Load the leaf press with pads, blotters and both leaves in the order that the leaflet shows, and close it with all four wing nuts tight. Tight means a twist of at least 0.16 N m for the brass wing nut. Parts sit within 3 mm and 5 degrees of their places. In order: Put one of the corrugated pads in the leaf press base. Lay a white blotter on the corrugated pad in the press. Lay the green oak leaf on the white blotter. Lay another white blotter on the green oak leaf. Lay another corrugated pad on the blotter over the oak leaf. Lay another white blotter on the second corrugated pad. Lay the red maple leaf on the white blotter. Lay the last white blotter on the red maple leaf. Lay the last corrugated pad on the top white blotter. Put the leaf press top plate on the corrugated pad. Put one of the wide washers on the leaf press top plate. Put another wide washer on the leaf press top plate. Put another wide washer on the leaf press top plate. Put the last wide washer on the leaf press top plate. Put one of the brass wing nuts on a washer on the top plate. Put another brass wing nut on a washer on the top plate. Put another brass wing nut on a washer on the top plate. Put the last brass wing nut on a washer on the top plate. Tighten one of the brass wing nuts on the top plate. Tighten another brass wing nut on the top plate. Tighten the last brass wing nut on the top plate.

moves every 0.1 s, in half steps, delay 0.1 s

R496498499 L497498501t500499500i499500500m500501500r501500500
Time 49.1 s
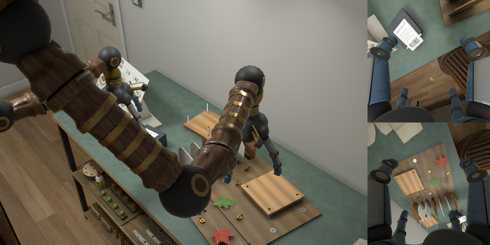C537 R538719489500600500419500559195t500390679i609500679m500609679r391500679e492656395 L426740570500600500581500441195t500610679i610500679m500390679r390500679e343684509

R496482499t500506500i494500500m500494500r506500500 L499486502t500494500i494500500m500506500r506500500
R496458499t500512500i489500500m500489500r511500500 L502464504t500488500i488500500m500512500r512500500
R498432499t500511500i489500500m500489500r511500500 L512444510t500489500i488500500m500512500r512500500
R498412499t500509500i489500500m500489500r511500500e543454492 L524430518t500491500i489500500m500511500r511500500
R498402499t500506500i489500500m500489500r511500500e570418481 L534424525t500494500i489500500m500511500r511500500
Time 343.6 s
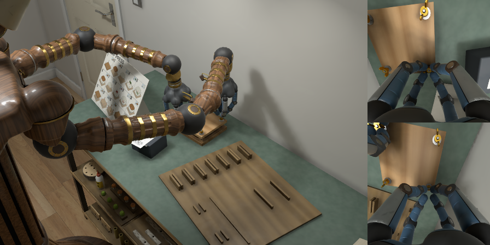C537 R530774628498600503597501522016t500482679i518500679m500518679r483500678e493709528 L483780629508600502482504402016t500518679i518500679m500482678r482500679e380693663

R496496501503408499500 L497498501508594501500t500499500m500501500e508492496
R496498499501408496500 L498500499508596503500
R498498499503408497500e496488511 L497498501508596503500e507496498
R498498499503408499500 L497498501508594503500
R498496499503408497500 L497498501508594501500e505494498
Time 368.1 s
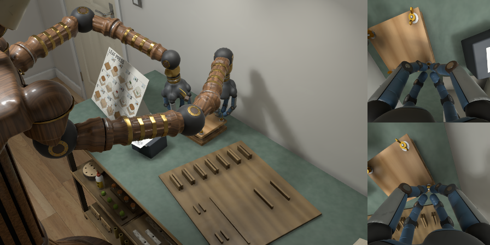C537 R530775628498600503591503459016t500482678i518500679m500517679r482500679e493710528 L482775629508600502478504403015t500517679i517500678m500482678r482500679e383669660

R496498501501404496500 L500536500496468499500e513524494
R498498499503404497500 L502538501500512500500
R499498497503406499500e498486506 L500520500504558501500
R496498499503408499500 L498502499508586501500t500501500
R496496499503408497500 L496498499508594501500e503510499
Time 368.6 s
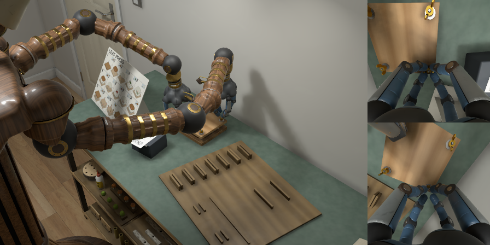C537 R530775628497600503588501547016t500482678i518500679m500517679r482500679e494707528 L483781629508600502491502400016t500517679i517500678m500482679r482500679e385673659

R496496499503408497500 L496498499508596501500
R499498497501408496500e495488513 L498498499508596501500m501501500e503514499
R498498499501408498500 L498500499508594503500
R498498499503408499500 L498498499508594503500r501500500e505514498
R496500499503408497500 L498498499508596503500t500496498i495500498m501506497r505500497
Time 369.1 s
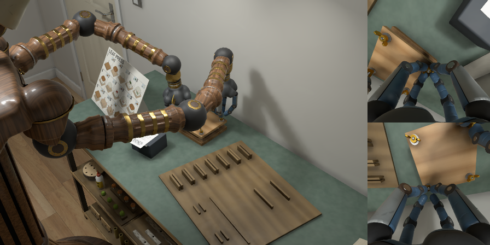C537 R530774628497600503520498598016t500482678i518500679m500517679r482500679e494704528 L483781629508600502416508446017t500519679i517500678m499481679r482500679e384674660

R497498497503408497500e497490508 L498498499508596501500t500494497i493500496m501509495r508500496e504510495
R499496497501408496500 L498498499508594501500m501508496
R499494497501408496500 L496498499508594503500t500497498i496500498r504500498e505512498
R496498499503408499500 L496498499508594503500t500498499m501504498
R498498499503408499500 L498498499508596501500e505510498
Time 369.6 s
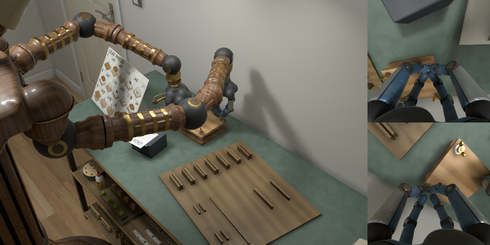C537 R530774628498600502437497577016t500482678i518500679m500517679r482500679e495702527 L483781629508600502406507533011t500515677i513500676m499484677r486500676e384676661

R496498499503408497500 L496498499508596501500
R496496499503410497500 L496498499508594501500i498499499e505510498
R497500497503410497500e499492510 L498500499508594503500m503504498r503501499
R498498499503408497500 L498498499508596503500t500499500i499499500r502501499e508506494
R498500499503414497500 L498498499508596501500m503503499
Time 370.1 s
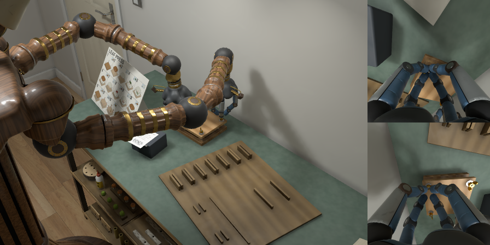C537 R530775628497600503400497501016t500482678i518500679m500517679r482500679e495701527 L483781629508600502468501595011t500515677i513500676m498485677r487500676e383677661

R498518499501446498500 L496500499508594501500i500499500m503502499e505510498
R496538499 L496500499508594501500t500500499i501499500m503500500r500501500
R496532501500528500500e484536516 L498500499508596503500t500501500i502499501m503499501r499500501e504510495
R496514499499570502500e486534514 L498498499508596503500m503498501
R497502497497590501500 L498498499508594501500t500498500i499500500m503500500r501500500
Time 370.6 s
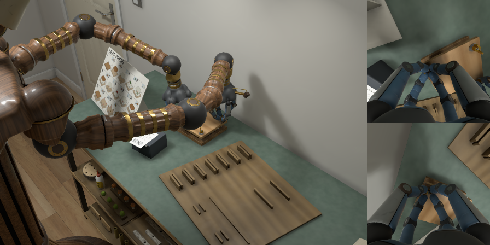C537 R530780628497600503405498469016t500482678i518500679m500517679r482500679e494705528 L483781629508600502555494583012t500517678i514500677m499485677r486500677e383678661

R496498499497594501500 L496500499508594501500t500498499m503501499r502500499e503512499
R496498499497596501500i500502499 L496494499508586501500t500497499i498501499m502502499
R496498499497596503500i499502499r501499499 L496476499504552501500t500499500i499500500m502500500r501500500
R496498499497596503500e490504516 L494458498i501500500m501499500r499500500e500480500
R496498499497596501500i499503499r502499499 L495464496r498500501
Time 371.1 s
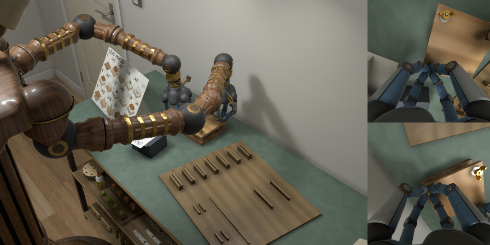C537 R530781628497600502416496554016t500482678i518499679m500517679r481501679e493709528 L483779629508600502597492522012t500517678i514501677m500484678r487500677e383678662

R498496499497594501500i499503500 L497484497t500502501i504499502m499498501r495500502
R498498499499594504500
R498498499499596504500r502498499e492504512
R496498499497596501500
R496498499497596501500
